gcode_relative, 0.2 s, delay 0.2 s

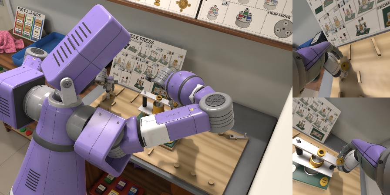R 489 -178 229, -1 1 -100, 100 -8 -1, 21, tips 12 27 124, 25 63 125, 6 65 125, -10 42 58. L 560 236 48, 0 0 -100, -91 -41 0, 54, tips 15 -12 125, 23 -81 126, 7 -81 126, -10 -41 66. Base. Camera -414 -585 1100, 65 39 -65, 52 -85 1

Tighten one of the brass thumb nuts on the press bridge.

T1 G91 G1 X0.4 Y0.4 Z-0.1 A-0.2 B0.3 C-13.8 S6.9
T1 M100 (thumb) 1.6 -0.3 0.1
T2 G91 G1 X0.0 Y0.0 Z0.0 A0.0 B0.0 C0.0 S53.8
